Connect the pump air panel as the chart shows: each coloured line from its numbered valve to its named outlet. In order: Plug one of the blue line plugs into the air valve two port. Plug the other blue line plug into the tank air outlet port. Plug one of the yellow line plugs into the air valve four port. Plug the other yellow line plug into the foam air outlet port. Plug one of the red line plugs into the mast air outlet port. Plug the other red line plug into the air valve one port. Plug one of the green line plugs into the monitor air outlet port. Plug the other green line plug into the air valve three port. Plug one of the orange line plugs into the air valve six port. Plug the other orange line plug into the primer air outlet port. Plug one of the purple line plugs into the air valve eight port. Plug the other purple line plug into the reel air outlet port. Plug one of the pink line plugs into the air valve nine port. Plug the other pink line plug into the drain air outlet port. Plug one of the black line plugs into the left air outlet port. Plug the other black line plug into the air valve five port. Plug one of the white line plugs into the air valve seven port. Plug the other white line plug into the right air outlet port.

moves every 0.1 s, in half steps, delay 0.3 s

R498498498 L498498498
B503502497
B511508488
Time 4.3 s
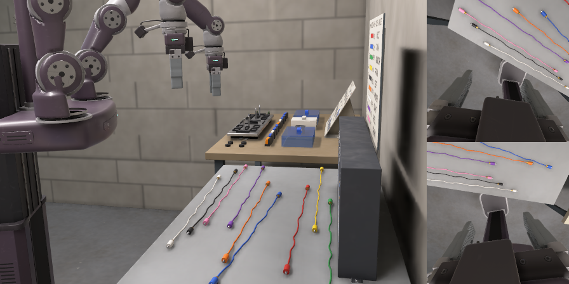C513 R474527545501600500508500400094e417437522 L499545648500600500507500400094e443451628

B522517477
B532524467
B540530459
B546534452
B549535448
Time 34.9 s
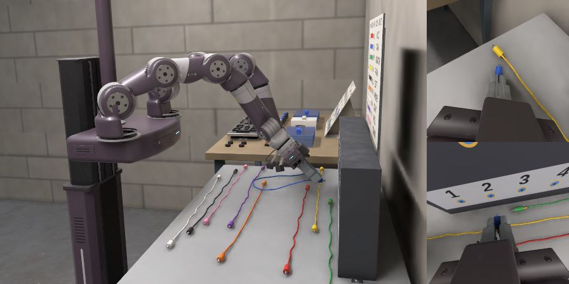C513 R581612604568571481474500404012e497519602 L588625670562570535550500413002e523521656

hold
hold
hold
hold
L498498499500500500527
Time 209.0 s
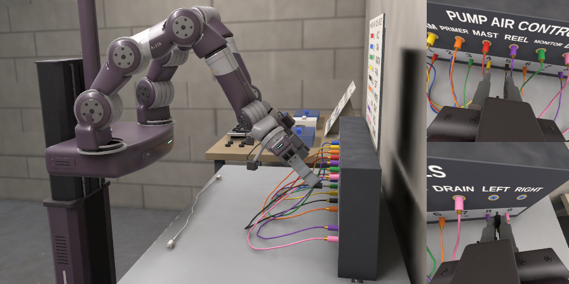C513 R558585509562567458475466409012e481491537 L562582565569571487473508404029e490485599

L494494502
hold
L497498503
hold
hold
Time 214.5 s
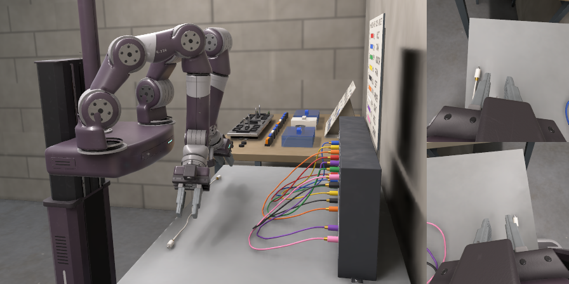C513 R476609521486570430402498517030e480500561 L506610654530571564590500457029e500501612

hold
R500498500
L498498501
B497501499
B491502498
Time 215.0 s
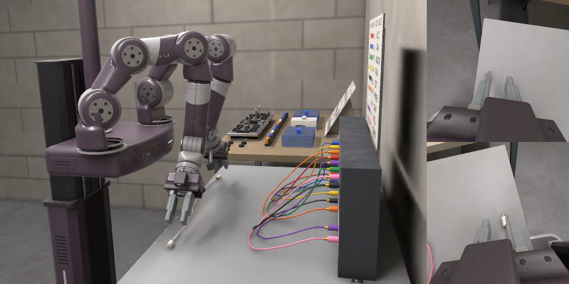C513 R471613522480570432404499527030e481503562 L503613659525571566594500465029e503505615

B486503497
B489502498
hold
hold
L507500496502498499500
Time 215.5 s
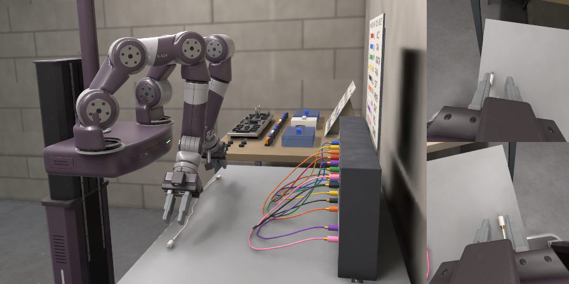C513 R468613523480570432404499528030e478503563 L500613660525571566593501464029e500505617

hold
hold
hold
R498522494499494498500 L491520506500510500500
R503546487499490498500 L491544511498518501500
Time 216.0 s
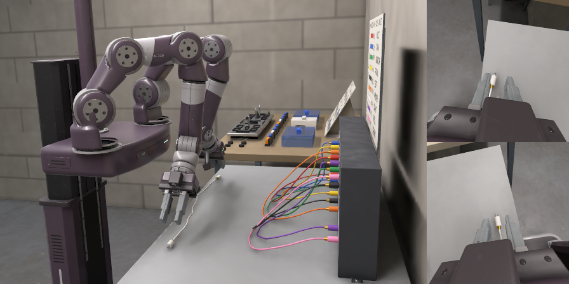C513 R467613523480570432404499528030e477503563 L500613660525570567594500465029e499505617

R503550487 L492548510498514501500
R499542490 L498542507
R497530495 L499530504
R496520499 L496518501
R496510499 L496508499
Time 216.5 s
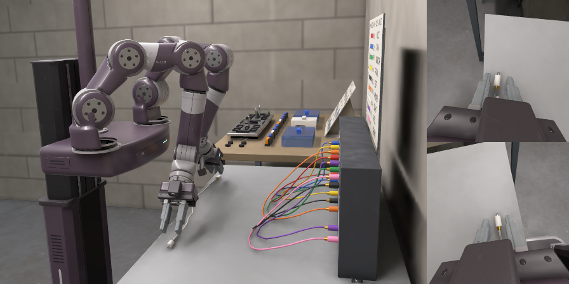C513 R467620522483570431403500524030e480511563 L498620662530571564590500457029e501514619

hold
hold
hold
hold
hold
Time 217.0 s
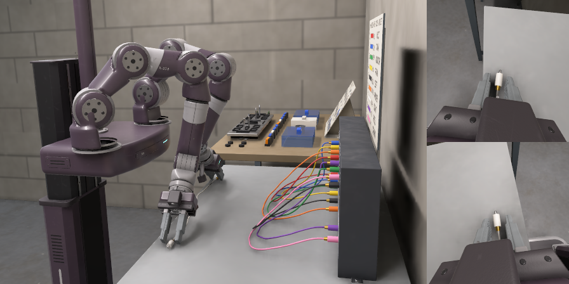C513 R467625521483570431403500523030e481516563 L498626663531571564590500457029e503520620

R498498499 L499498498
R498496499
L499498498
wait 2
R498502501 L498500501
L498502501
hold
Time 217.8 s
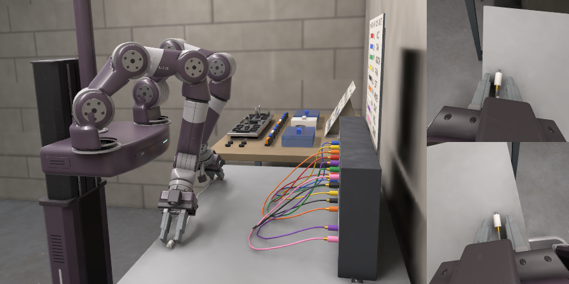C513 R467625521483570431403500523030e481516563 L498625663531571564590500457029e503519619

hold
R498502501
hold
R498502499
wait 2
R499498496
R500496492
R500498494
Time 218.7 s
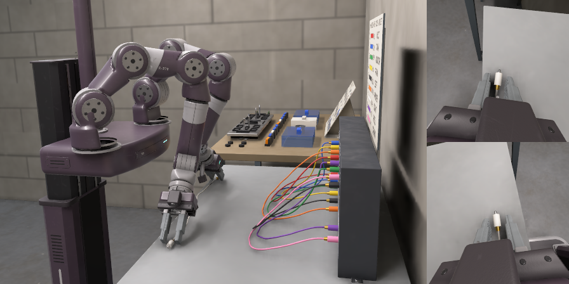C513 R467625521484570431403501523030e481516563 L498626663531571564590500457029e503520619

R499502498
hold
R498502501
hold
hold
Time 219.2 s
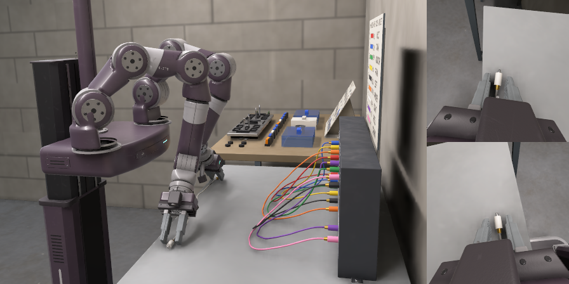C513 R467625520483570431403500523029e482516562 L498626663531571564590500457029e503520619

R498502501502500499470 L498502499500500500471
hold
hold
L500502500
R507480502501494502500 L502484483498504501500
R527444507502486506500 L504452453498510501500
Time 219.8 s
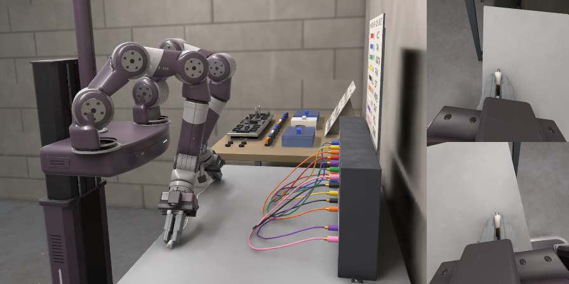C513 R467625520484571431403501523013e481516562 L498626663531570564590500457012e503520619

R544428503502478508500 L512436428500516500500
R552440486500470508500 L525442415502522499500
R559456472501466510500 L537456407500526500500
R562462469501464510500 L547464404500530500500
R562464469498464509500 L551466403500532500500
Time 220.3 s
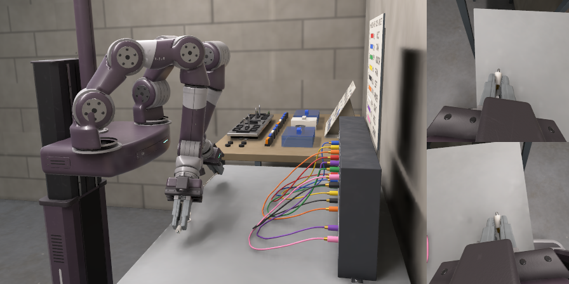C513 R474614521490571430401497511013e479506562 L500616651537571560586500448012e497510609

R560466469496464509500 L549468404500530500500
R560466469496464509500 L547468404498530501500
R560466469498464509500 L547468404498532501500
R562466469498464509500 L549466404499532498500
R560466469496464507500 L548468402499532498500
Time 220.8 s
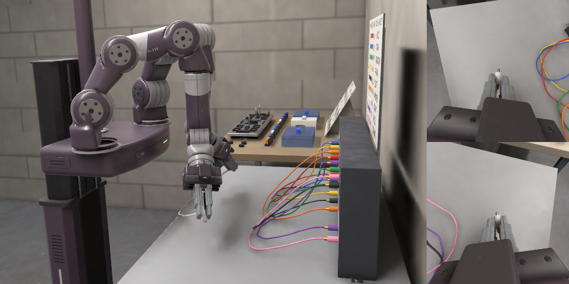C513 R491605512506570429403486478013e477497553 L513606625551571549569500427012e485497596

R562464469494464508500 L548468402498532501500
R561466471494464508500 L549468404498532501500
R559466472496464507500 L547466404499532498500
R559466472493464506500 L547466404499532498500
R559466472493464506500 L547466404500532500500
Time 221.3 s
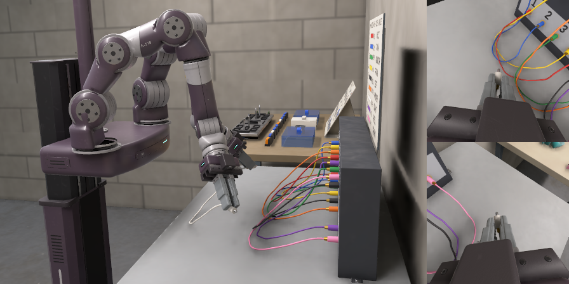C513 R508595503524569432417477448013e474490544 L526598599563571531544500410012e479490593

R561464471493466506500 L547466404498532501500
R559464472493466506500 L548468402498532501500
R559466474493464504500 L548466402498532499500
R559466474493464504500 L547466404498532499500
R559466472491464505500 L545468405498532501500
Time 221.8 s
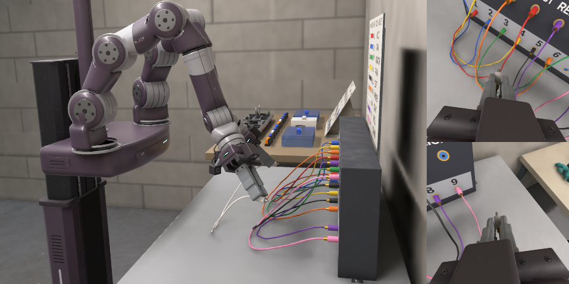C513 R524587494540568438440468426013e471486537 L539589572569571512517500401012e478487591

R566474470490464503500 L546476403498532501500
R580484468492466502500 L548484402499532498500
R568494475494476502500 L546510409499530498500
R532496489 L539542421498524499500
R506496500499496498500 L527570441498514499500
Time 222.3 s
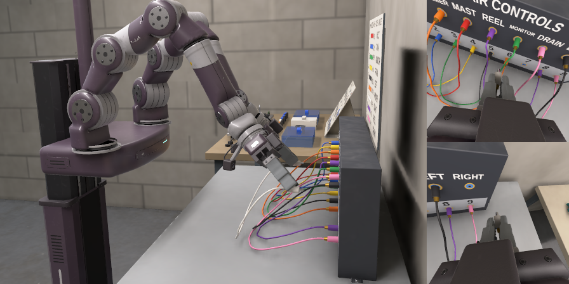C513 R542579486556565449469459414013e470485529 L551582545569572492488500401012e481489588

L518588458498508499500
L513598470
L510602475
L508582483
L503538495
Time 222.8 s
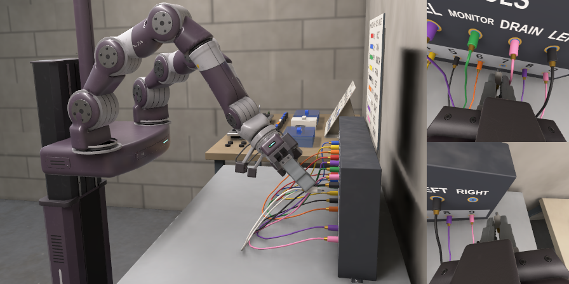C513 R549578483560564453476458413013e472488526 L559599527567571482473500404012e489507579

L499508502
hold
hold
hold
hold
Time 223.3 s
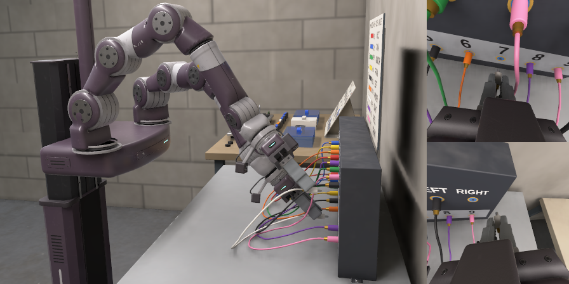C513 R549579483560564453476458412013e472488526 L561612524568571481473500404012e491522575

R499498504 L499500504
R500498506 L500500506
hold
hold
hold
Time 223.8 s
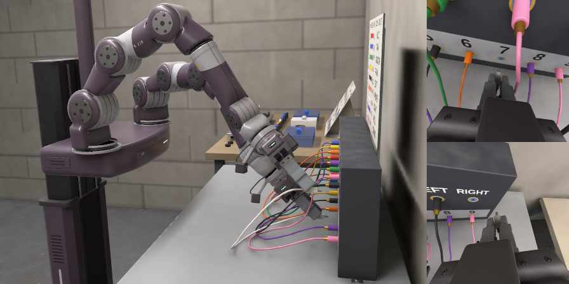C513 R549579483560564453476458412013e472488526 L561612524568571481473500404012e491522575

L507498496
L516500491
L523498492
L523498494
L520498497
L518496497
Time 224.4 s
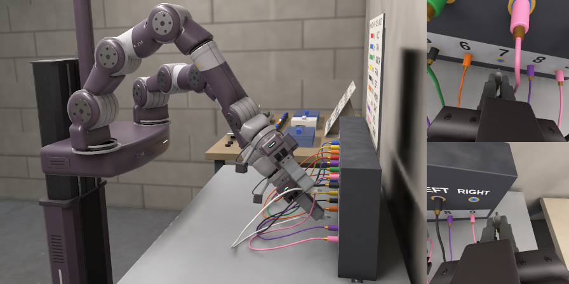C513 R549579484560564453476458412013e472488526 L563613523568571481473500404012e492524575

L516496498
L516496498
L518496497
L520496497
hold
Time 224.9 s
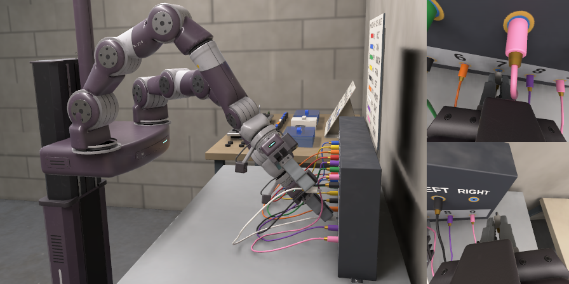C513 R549578484560564453476458413013e472488526 L568613522567572481473500404012e494528575

hold
L502496501
L495496503
L493496504
hold
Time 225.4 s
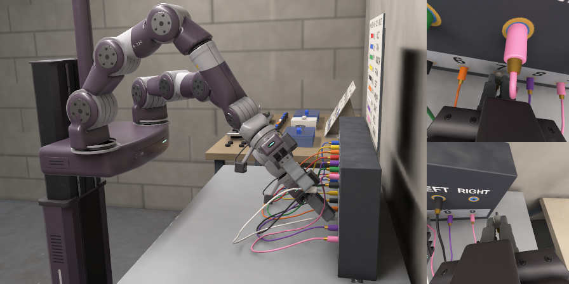C513 R549578484560564453476458413013e472489526 L569613521567572481473500404012e495530575

hold
hold
hold
hold
L495496503501500502517
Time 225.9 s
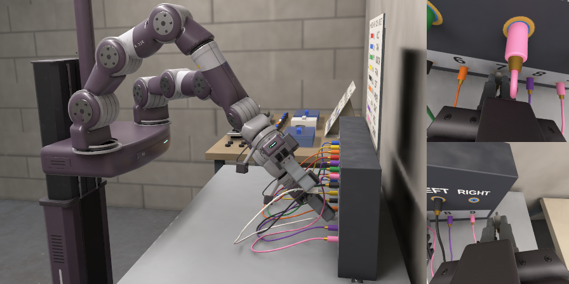C513 R549579484560564453476458412013e472488526 L569613521568571481473500404012e494529575

hold
hold
hold
L493496506
L469474517
L445450527
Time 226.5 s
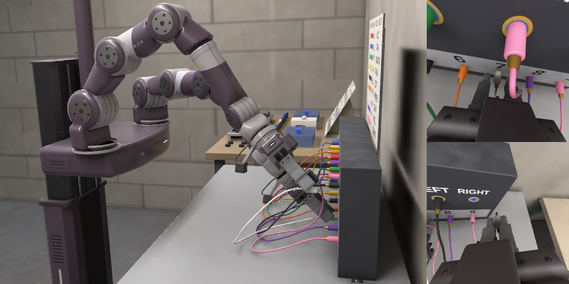C513 R549579484560564453476458412013e472488526 L568612522567572481473500404029e494528575

L446428531
L457418534
L470414535
R498500507 L477418539
R491504527 L477432554
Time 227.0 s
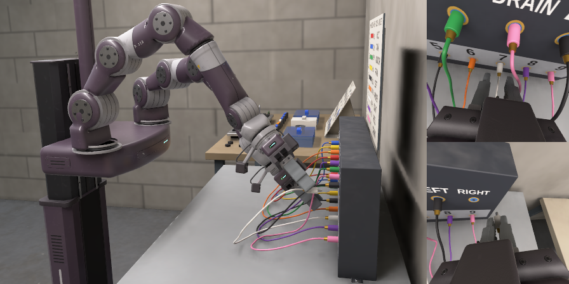C513 R549579484560565453476458412013e472488526 L560603526567571480473500404029e490514577

R486512549 L476452565
R507520548499502498500 L484474548
R532526533
R529520515
hold
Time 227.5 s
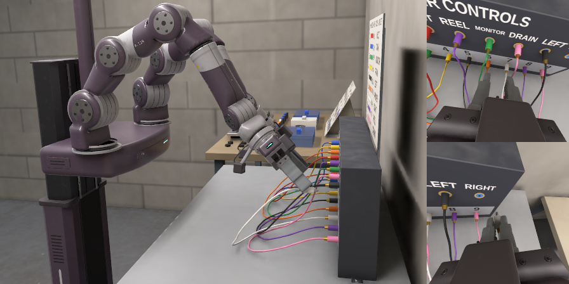C513 R548580489560564453476458412013e472488529 L554584537567571480472500404029e484493587

hold
hold
R497496503
hold
hold
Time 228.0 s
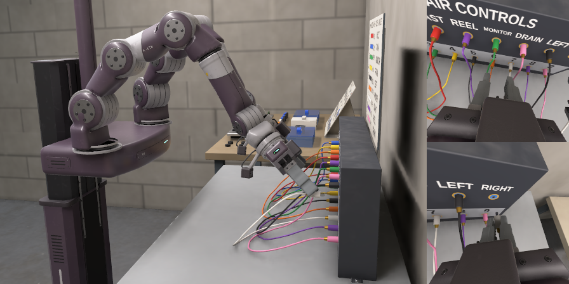C513 R553584493560564452475458413013e477492531 L553583539567572481473500404029e483491588

R520496499 L499498502
R538494496
R538496496
R528496497
R522496496
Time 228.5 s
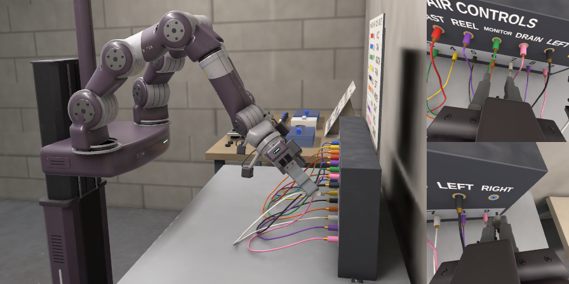C513 R554584493560564452475458413013e478493531 L553583539567572481473500404029e483491588

R518496497
R516498498
R518498497
R520498497
R520498497
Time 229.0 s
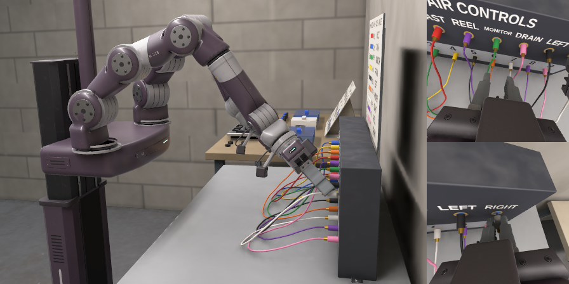C513 R562584491560564452475458413013e481496530 L553583539567572481473500404029e483491588

hold
hold
R504498501
R497498503
hold
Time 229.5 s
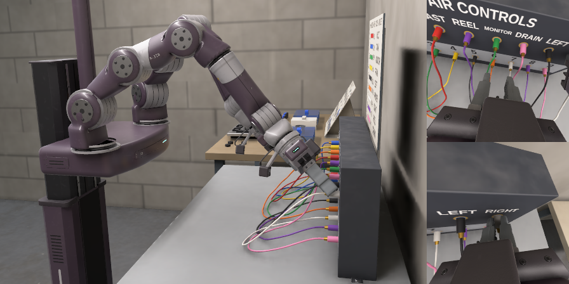C513 R563584491559565452475458413013e482497530 L552583540567571481473500404029e484491588

R497498503
hold
hold
R497498505500498500517
hold
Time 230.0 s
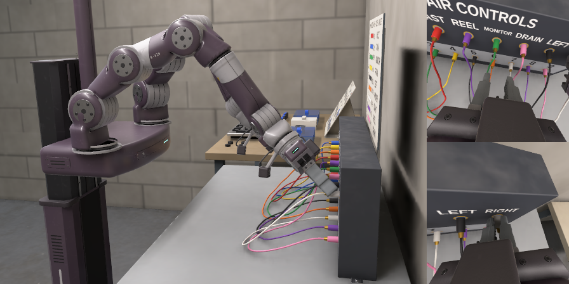C513 R563584491560564452475458413013e482497530 L553583539567572481473500404029e484491588

R497496503
hold
R493494504 L498494507
R471480514 L499474534502500499500
R448462529502502499500 L498454563506500500500
